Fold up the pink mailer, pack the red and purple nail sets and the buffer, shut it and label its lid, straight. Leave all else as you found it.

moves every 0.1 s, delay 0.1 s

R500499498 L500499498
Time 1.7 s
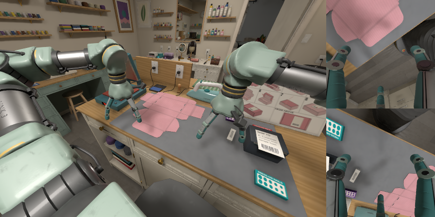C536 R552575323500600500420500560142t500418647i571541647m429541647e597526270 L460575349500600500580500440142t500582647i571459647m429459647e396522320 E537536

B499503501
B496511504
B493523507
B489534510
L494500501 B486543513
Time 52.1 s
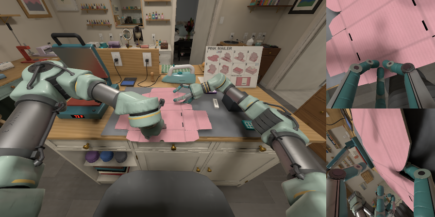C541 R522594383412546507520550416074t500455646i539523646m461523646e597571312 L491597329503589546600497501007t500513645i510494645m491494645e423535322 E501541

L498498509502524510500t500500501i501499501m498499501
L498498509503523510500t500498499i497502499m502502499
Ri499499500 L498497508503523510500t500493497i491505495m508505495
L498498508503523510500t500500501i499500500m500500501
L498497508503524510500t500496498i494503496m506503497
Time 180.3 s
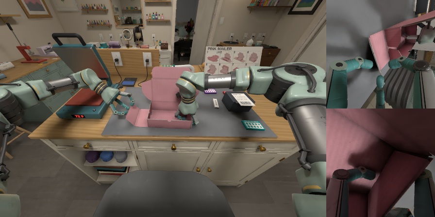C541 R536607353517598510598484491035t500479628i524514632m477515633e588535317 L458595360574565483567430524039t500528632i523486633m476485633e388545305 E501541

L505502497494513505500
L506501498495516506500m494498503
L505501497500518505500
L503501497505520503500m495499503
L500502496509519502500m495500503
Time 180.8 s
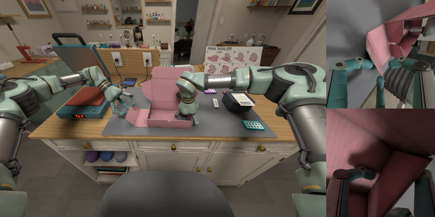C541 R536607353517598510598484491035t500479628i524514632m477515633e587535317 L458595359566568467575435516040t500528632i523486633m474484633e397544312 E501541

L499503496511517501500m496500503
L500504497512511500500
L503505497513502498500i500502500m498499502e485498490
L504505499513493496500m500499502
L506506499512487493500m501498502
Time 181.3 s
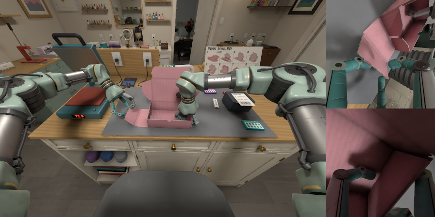C541 R536607353517598510598484491035t500479628i524514632m477515633e587535317 L457597358558574465577436492042t500528632i524484633m472486633e399542313 E501541

L508506499512485491500i499504499m502498503
R500510499 L510507499513485490500m503498504
L513506499512487489500t500503500i502502498m500496505
L516506500509490489500i503500499m500495507
L518508501506494489500t500505502i506497502m496492511
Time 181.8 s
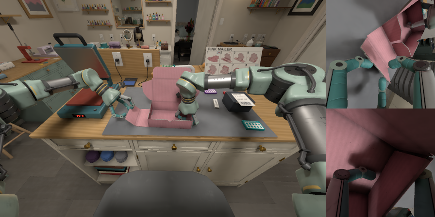C541 R536608354518598510598483491034t500480628i524515632m477515633e588535317 L458597359570571488571430494041t500528632i524487633m472489628e386545304 E501541

L519509501503496490500m494490514
L518511501502498489500t500504503i505496505m492482515
L513501500501498487500t500504504i503497504m497494504
L511498498500499487500t500506506i505497507m499499502
L513497498500500489500t500504505i505498506m500503500
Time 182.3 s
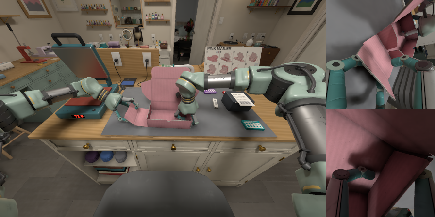C541 R535607353517598510598484491035t500479628i524514632m476514633e587535317 L463599359580560495560420495058t500534636i531481637m466477641e382552301 E501541

L516495498500500492500t500504505i506498508m498501503
L519492497502500496500i505499506
L520487495504500498500t500505505i506499507m496500505
L525483493506501500500t500504504i507501506m495502505
L529480492507502501500t500506503i509501505m492501506
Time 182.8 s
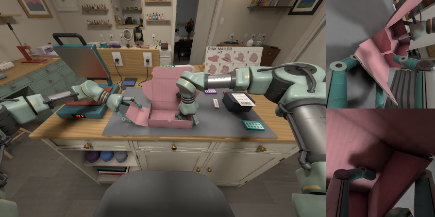C541 R536607353518598510598483491034t500481628i524515633m476515633e588535317 L467596359585552497552415494069t500541644i536474645m466475643e382555300 E501541

L535481491507502501500m491501505
L538485491506502501500t500505500i512501501m485499504
L536491492506501500500i506501498m481492505
L526492494i500500497m484491502
L513491496i497502497m499497499
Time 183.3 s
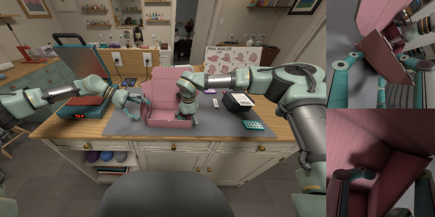C541 R536607353517598510598484491035t500479628i524514632m476514633e587535317 L477589356584554500554417486084t500548647i546474649m456477648e383550302 E501541

Lt500489499i493505499m513505497
Lt500475495i476516495m532516491
Lt500467490i464523489m541523484
Lt500481495i477515494m525515492
Lt500493490i491507497m508506497
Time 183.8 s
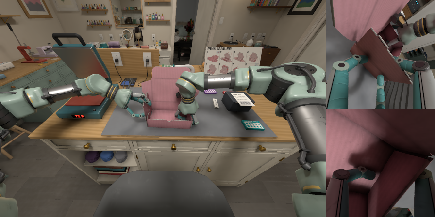C541 R536607353517598510598484491035t500479628i524514632m476514633e587535317 L480587355584554502553417484041t500527642i527483644m478486642e383549302 E501541

Lt500494489i499502491m501501489
Lt500491489i500502487m500500490
Lt500494495i502501490m497499493
Lt500498499i505500496m494498500
Lt500501501i506499501m494498503
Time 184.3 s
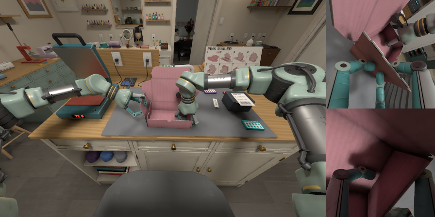C541 R536607353517598510598484491035t500479628i524514632m476514633e587535317 L481587355584554502553417484017t500515630i517488630m489491628e383549302 E501541

Lt500498500i503500502m497500503
Lt500496500i500501502m500501503
Lt500496500i500501501m500501502
L502499500501499503500t500501502i503499504m496499505e503490502
L504497500501498508500t500510507i503499504m494498505e507481505
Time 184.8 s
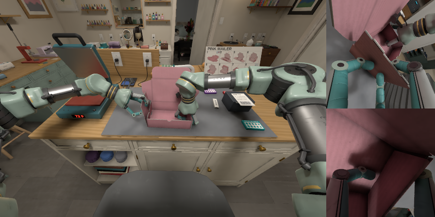C541 R536607353517598510598484491035t500479628i524514632m476514633e587535317 L480587355584554502553417484022t500515633i521487631m485490630e383549302 E501541

L507496500501498512500t500512499i504498501m490496502e511473507
L508496499501498513500t500516500i510494505m483492506
L507497499500499510500t500517506i515492511m479489512
L505497499500499506500t500525512i522488512m470484513
L503497500500500499500t500521509i517490507m468482508
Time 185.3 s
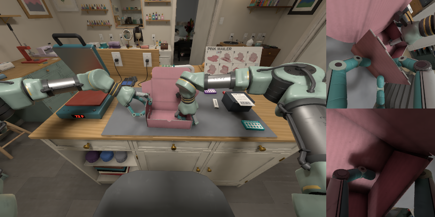C541 R536608353517598510598484491035t500479628i524514632m476514633e587535317 L482586355577564505564425484053t500533637i531482639m470482639e386541304 E501541

L502497500500501491500i512493503m481490503
L500496500499502484500i508496501m499499500
L498495500498503479500t500506500i504498500m499499499
L498493500498503477500t500508500i500501500m506503499
L498492501499504476500t500499500i497503500
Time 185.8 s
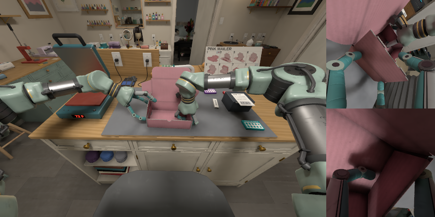C541 R536608353517598510598484491035t500479628i524514632m476514633e587535317 L483585355584555503554418484100t500555646i549470647m446469647e385547303 E501541

L498493501499504476500t500498500i499503500m501501500
L500494500499503476500t500486500i487510500m513509501
L501496500499503477500t500479498i474517496m526518499
L502498500499502479500t500468493i461524488m542528492
L504499501499501483500t500505500i506497500m508509500
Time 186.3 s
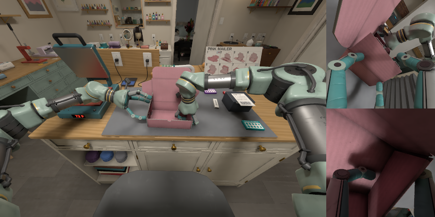C541 R536608353517598510598484491035t500480628i524515632m476515633e588535317 L482582354596526497525405484085t500546646i538477646m448466646e383563300 E501541

Lm500505500
Lm485495502
Lm485495502
L504500498500500499500m484493502
Lm484492502
